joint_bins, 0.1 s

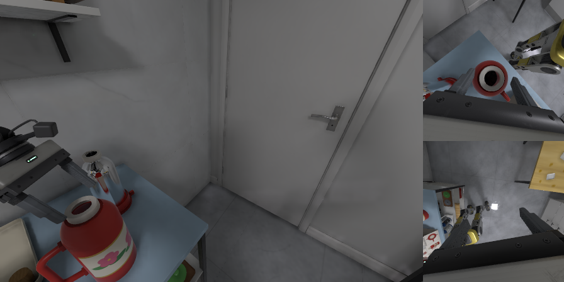R joints -7 129 33 82 -51 113 -165, 345 -397 529, 0 0 -100, 0 -100 0, 110. L joints 56 118 -59 123 -48 71 -73, 266 372 282, 13 -48 -87, -96 -27 1, 80. Torso joints 468. Base. Head 16 31. Camera 126 25 564, 82 24 -52, 28 -96 0

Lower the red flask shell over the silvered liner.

128 128 128 128 128 128 128 255 127 127 124 128 126 124 126 185 128 128 128 128 128 128
